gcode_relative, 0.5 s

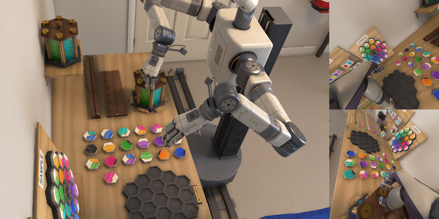R 441 98 162, -1 0 -100, 61 79 -1, 18, tips 14 30 124, 24 64 125, 7 63 125, -9 41 58, -21 41 53. L 429 499 308, 0 0 -100, -100 0 0, 96, tips 15 12 123, 21 -106 124, 4 -106 125, -13 -107 122, -28 -104 102. Base. Camera 723 1140 1197, -22 -64 -74, -97 21 11

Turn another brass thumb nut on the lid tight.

T1 G91 G1 X-0.6 Y-0.1 Z0.2 A0.1 B-0.2 C-54.1 S3.6
T1 M100 (index) -0.7 -1.0 0.2
T1 M100 (ring) -1.0 0.7 -0.7
T1 M100 (little) -0.3 1.0 -1.6
